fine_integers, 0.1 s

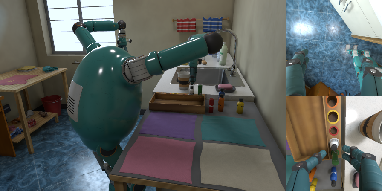R 464 -143 128, 0 1 -100, 73 68 0, 40, tips 0 -29 146, 12 28 146, -12 28 147. L 319 454 206, 0 0 -100, 0 -100 0, 126, tips 0 75 145, 12 -74 147, -12 -74 147. Base. Camera -469 -1082 524, 49 80 -35, 84 -54 -4
46379,-14326,12845,-12455,-28787,-64,4021,0,-2938,14586,1152,2804,14647,-1151,2783,14677,31884,45442,20577,31412,-4,-3,12610,0,7513,14545,1151,-7408,14653,-1152,-7408,14653,0,0,0

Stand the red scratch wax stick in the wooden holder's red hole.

46221,-14693,12897,-12448,-28792,-64,3997,0,-2949,14583,1151,2760,14644,-1151,2760,14673,31870,45441,20560,31409,-12,9,12610,0,7513,14545,1152,-7408,14653,-1151,-7408,14653,-5,-2,0
